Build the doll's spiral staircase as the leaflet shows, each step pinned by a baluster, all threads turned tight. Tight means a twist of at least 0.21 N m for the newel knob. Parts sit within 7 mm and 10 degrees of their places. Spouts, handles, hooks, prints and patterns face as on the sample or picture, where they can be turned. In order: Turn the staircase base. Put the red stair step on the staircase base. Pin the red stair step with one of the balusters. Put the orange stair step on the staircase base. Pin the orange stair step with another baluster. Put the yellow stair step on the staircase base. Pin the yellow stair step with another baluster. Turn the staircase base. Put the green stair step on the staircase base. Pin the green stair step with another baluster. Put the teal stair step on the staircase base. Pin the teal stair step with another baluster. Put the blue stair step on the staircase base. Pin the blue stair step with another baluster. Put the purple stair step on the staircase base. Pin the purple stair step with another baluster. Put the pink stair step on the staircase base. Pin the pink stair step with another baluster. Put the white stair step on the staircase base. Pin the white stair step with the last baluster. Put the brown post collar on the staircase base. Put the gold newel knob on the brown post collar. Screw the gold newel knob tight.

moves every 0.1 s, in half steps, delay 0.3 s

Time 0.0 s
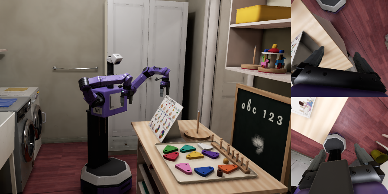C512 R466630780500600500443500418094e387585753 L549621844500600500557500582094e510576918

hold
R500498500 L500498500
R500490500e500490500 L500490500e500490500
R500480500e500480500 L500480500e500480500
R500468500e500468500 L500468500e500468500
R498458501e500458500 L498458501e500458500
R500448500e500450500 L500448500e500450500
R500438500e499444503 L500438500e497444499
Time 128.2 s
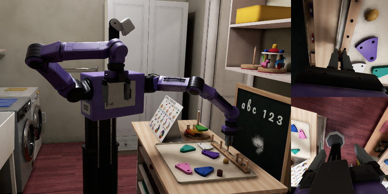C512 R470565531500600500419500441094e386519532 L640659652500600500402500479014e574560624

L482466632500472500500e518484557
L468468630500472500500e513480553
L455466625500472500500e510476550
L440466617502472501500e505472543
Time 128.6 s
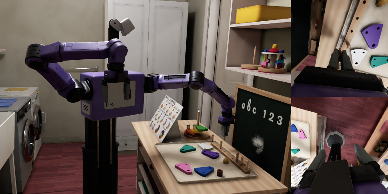C512 R470565531500600500419500441094e386520532 L638650672500600500407500463014e576553631

L428466609502472501500e501472533
L417468602502472501500e499470529
L408472598499472502500e498472531
L406480589499472502500e500478533
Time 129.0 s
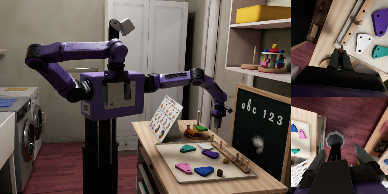C512 R470565531500600500419500441094e387520532 L630644694500600500414500448014e578549640

L411492580499472502500e501488533
L432510561502476501500
L457522538502482501500
L481520518
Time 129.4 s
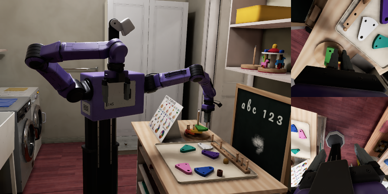C512 R470565531500600500419500441094e387520532 L615639710499600500424500434014e578544646

hold
hold
hold
hold
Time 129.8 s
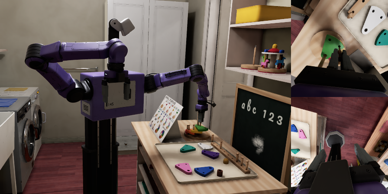C512 R470565531500600500419500441094e386520532 L607642717499600501431500427014e579545650

L500512500
L499524502
L499532502
L501530502
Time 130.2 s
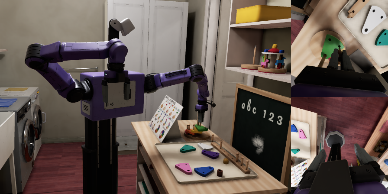C512 R470565531500600500419500441094e386520532 L607642717499600501431500427014e579545650

L500528500
L500528500
L498530499
L500536500
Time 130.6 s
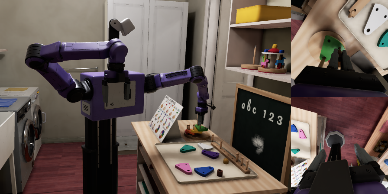C512 R470565531500600500419500441094e386520532 L607647717499600501431500427014e579547652

L500538500
L500536500
L500526500
hold
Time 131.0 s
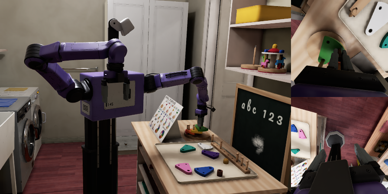C512 R469565530500600500419500441094e386520532 L607651717499600501431500427014e580549653

hold
hold
hold
L500508500e501508496
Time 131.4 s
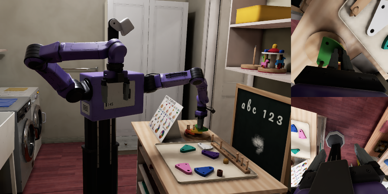C512 R469565530500600500419500441094e386520532 L607654717500600501431501427014e580550654

L500502500
hold
L500502500499500502512
hold
hold
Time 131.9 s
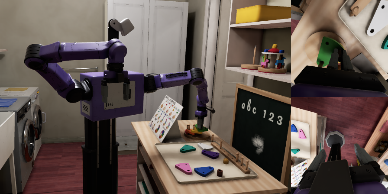C512 R469565531500600500419500441094e386520532 L607654717499600501431500427014e580551653

hold
L500496500
L500480500
L498458499500496500500
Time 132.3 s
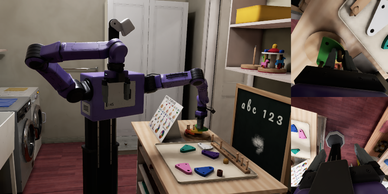C512 R470565531500600500419500441094e387520532 L607654717499600501431500427026e580551653

L497428495502482501500
L489410487503466503500
L475420460504444507500e481458439
L458450431504428509500e477470422
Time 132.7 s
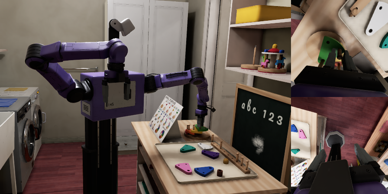C512 R470565531500600500419500441094e387520532 L607650717499600501432500426026e580550653

L445496403503422511500e475484408
L435534386503426511540e474494412
L431558376501430511540e472500418
L427568375501432511540e471502428
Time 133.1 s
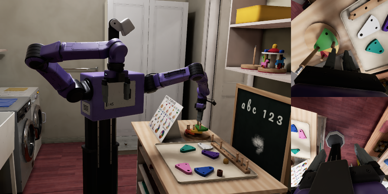C512 R470565531500600500419500441094e387520532 L603638710495600502460500408026e577542643

L427570375499430510536e473502439
L431570378499432510500e476502450
L440570391497436510500e484508465
L451570411497442510500
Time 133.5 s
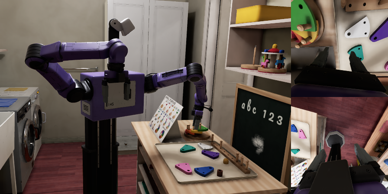C512 R470565531500600500419500441094e387520532 L591647689488599500502500400081e572541629

L466562439496454507500
L482550466497468505500
L493530486498482501500
hold
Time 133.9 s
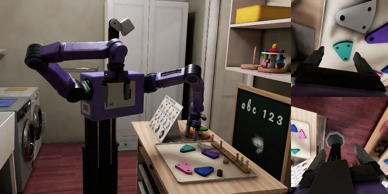C512 R470565531500600500419500441094e386520532 L581659670484599494539501408094e569543621

hold
hold
hold
hold
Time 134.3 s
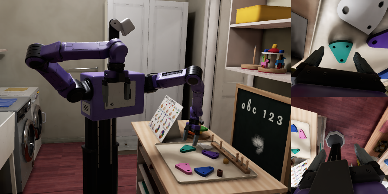C512 R470565531500600500419500441094e386520532 L579664668484598491549500413094e571545623

hold
L498514499
L498526499
L498540499499502502500e512532503
L500542500
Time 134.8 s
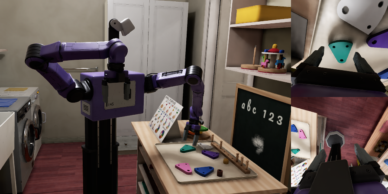C512 R470565531500600500419500441094e386520532 L579664668484598491549500413094e571545623

L498540499
L500532500
L500520500
hold
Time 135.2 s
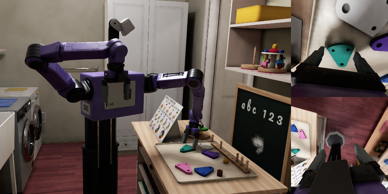C512 R470565531500600500419500441094e386520532 L579671667483598491548500412094e572549624

hold
hold
L500500500500500500460
L500500500500500500460
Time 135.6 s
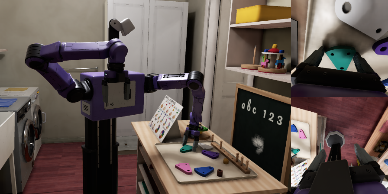C512 R470565531500600500419500441094e386520532 L579674667483598491548500412094e574553625

L498500499500500500460
L498500499500500500490
L500500500500500500490
L500500500500500500490
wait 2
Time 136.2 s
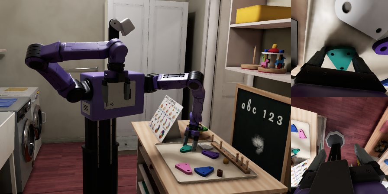C512 R470565531500600500419500441094e386520532 L579674667483598491548500412083e574552625

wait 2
L503484505500508500500
L507464512501518498500
L519438530501532498500e486472484
L531422547501542498500e487472488
L548412571500554500500e495478503
L560408586500560500500e502482515
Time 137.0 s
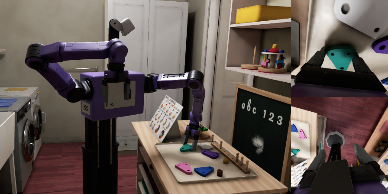C512 R470565531500600500419500441094e386520532 L580672668483598491544500410083e573551625

L569408599500562500500e509486527
L570410603500562500500e514490535
L571412606502562499500e517492544
L571412606501562498500e518492550
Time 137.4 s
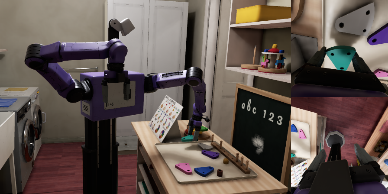C512 R470565531500600500419500441094e386520532 L587658678482598497516500401083e572546624

L572412604501562498500
L572412604501562498500
L572412604501562498500
L570414603501562498500e514494572
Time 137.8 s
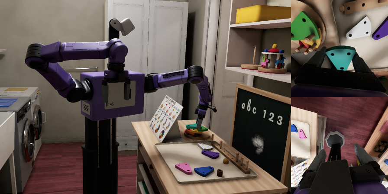C512 R470565531500600500419500441094e386520532 L599642696482598503479500402083e574545631

L566420594500556500500
L557430581500550500500
L544448561501536498500
L530464543501526498500
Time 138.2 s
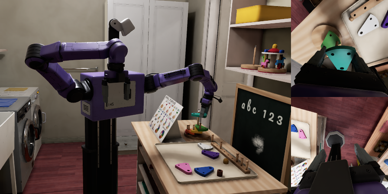C512 R470565531500600500419500441094e386520532 L612627714485598509445500417083e577542643

L517480523502514499500
hold
hold
L500498500500500500500
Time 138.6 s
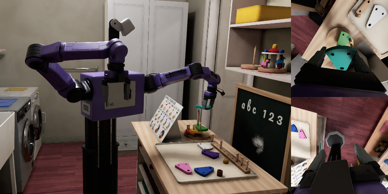C512 R470565531500600500419500441094e386520532 L620617726488599512426500433083e578542654

hold
hold
hold
hold
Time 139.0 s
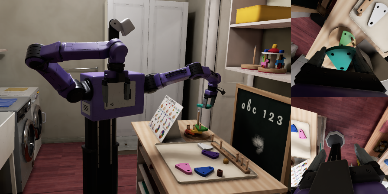C512 R470565531500600500419500441094e386520532 L621616727489598514424500435083e578542655

hold
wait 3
L499516498
L499534498
L499544498
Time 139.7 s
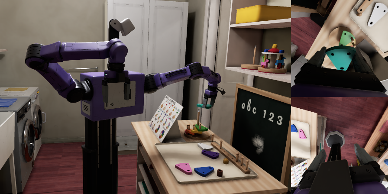C512 R470565531500600500419500441094e386520532 L621616728489598513424500435083e578542655

L500540500
L500534500
L500528500
L500520500
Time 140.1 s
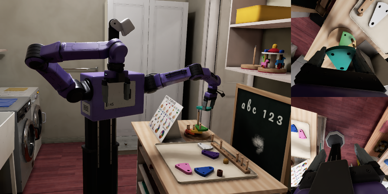C512 R470565531500600500419500441094e386520532 L621621727489598513424500435083e579544655

hold
hold
hold
hold
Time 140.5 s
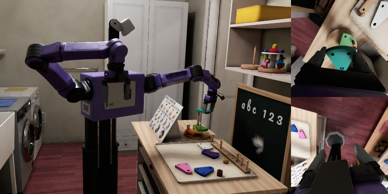C512 R470565531500600500419500441094e386520532 L621626727489598513424500435083e579546656

hold
L500500500
L500504500
L500508500
L498510499
L498510499
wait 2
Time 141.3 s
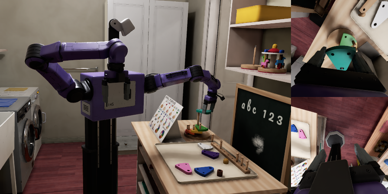C512 R470565531500600500419500441094e386520532 L621627727489598513424500435083e579546656

L500500500
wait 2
L500512500e502510499
L500524500e504518499
L498536499
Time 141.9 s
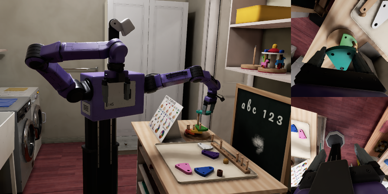C512 R470565531500600500419500441094e386520532 L621628727489598513424500435083e580547657

L500538500498500499500
L500538500
L500538500499500498500
L500540500
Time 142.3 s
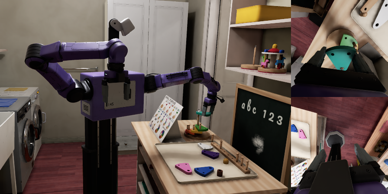C512 R470565531500600500419500441094e386520532 L621632727489598513424500435083e580549657

L500540500
L500540500
L498538499498500499500
L498540499
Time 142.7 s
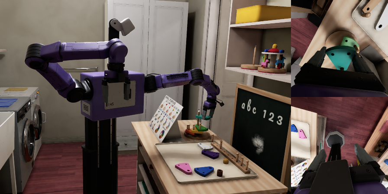C512 R470565531500600500419500441094e386520532 L621639727489599512424500435083e581552658

L500538500
L500538500
L500536500
L501530498499500498500
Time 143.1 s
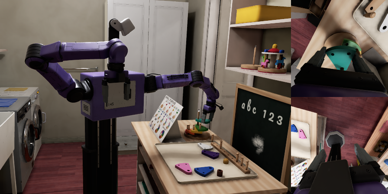C512 R470565531500600500419500441094e386520532 L621646727490599512424500435083e581555660

L500522500
L498512499
L498506499
hold
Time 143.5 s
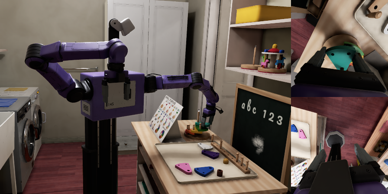C512 R470565531500600500419500441094e386520532 L621652727490599512424500435083e581559662

hold
L500502500
hold
hold
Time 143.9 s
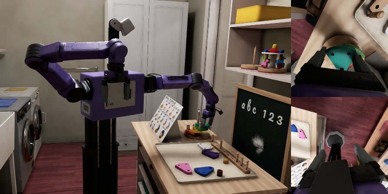C512 R470565531500600500419500441094e386520532 L621654727490599512424500435083e581559663

L500502500500500500510
L500502500500500500507
hold
hold
L500488500e501498496
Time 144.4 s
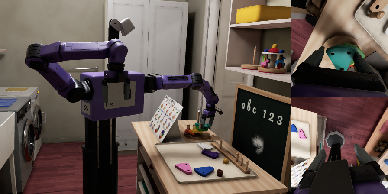C512 R470565531500600500419500441094e386520532 L621654727490599511424500435093e581559663

L500468500e500490485
L511450482498500499500
L529442454497500497500
L552452423495500495500
L565474401495500495500
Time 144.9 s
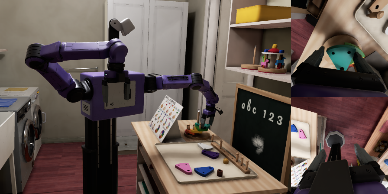C512 R470565531500600500419500441094e386520532 L621652727490599511424500435090e581559662

L569494386493500496500
L564506376493500496500e498502452
L548508372493500496460e495500441
L527508366495500495460
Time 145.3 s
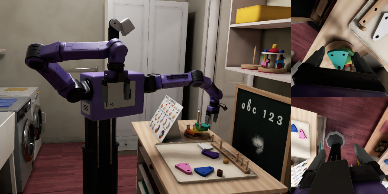C512 R470565531500600500419500441094e386520532 L628644717493599509424501435090e581554655

L505510363493500494461
L487510362493500494500
L475514367493500496500
L469522376495500497500e468482419
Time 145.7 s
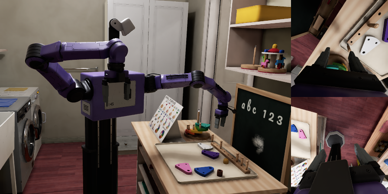C512 R470565531500600500419500441094e386519532 L637645695495600505424500435049e580554646

L472532402495500497500
L481540433
L491534464
L495522486498500499500
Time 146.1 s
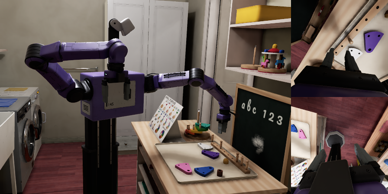C512 R470565531500600500419500441094e386520532 L634648672499600502424500435036e575549631

L499508496
hold
hold
hold
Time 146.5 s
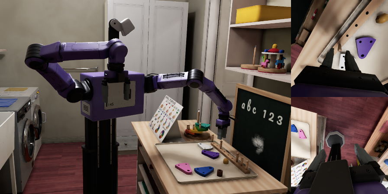C512 R470565531500600500419500441094e386520532 L632653663500600501424500435036e574550626

hold
L502516501
L500532500
L500546500
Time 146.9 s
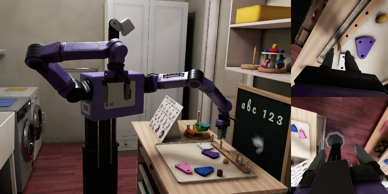C512 R470565531500600500419500441094e386520532 L632654663500600500424500435036e574550626

L498552499
L500550500
L500544500e505534503
L499528502
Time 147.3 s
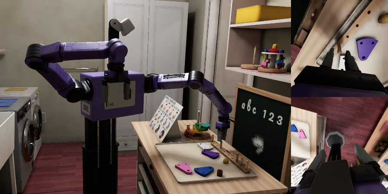C512 R470565531500600500419500441094e386520532 L632658663500600500424500435036e575553627

hold
hold
hold
L500498500500500500464
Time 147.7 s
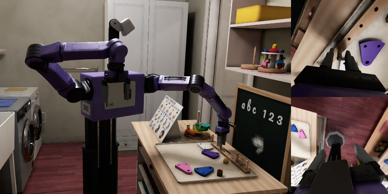C512 R470565531500600500419500441094e386520532 L632666663500600500424500435036e576559628

hold
hold
hold
hold
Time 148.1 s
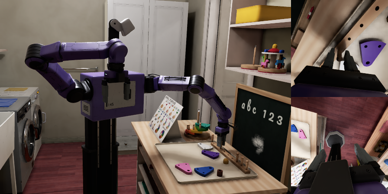C512 R470565531500600500419500441094e386520532 L632666663500600500424500435017e576559628

hold
L500482500
L499460504
L494436521
L488422546500502500500
L480424577e500450523
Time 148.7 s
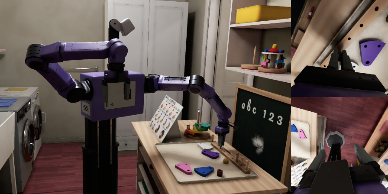C512 R470565531500600500419500441094e387520532 L632665663500600500424500435014e576559628

L475434601e505462535
L474446615499502502500
L475452618
L475454619502502501500
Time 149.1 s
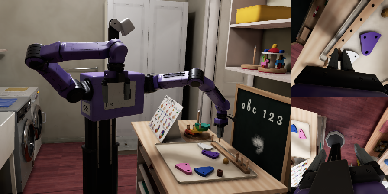C512 R470565531500600500419500441094e387520532 L630652671500600500423500436014e575549630

L473454619502502501500
L470452620502502501500e509488560
L471454618e508494562
L474464615502502501500
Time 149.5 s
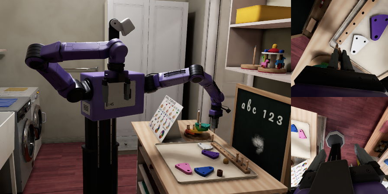C512 R470565531500600500419500441094e387520532 L625643692500600500422500437014e577544639

L476478607502504501500
L481500580
L489516551
L496518524
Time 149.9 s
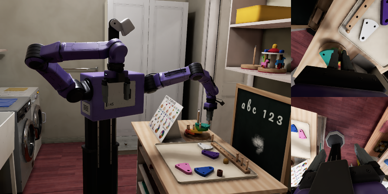C512 R470565531500600500419500441094e386520532 L621636712499600500422500438014e578542649

hold
hold
hold
hold
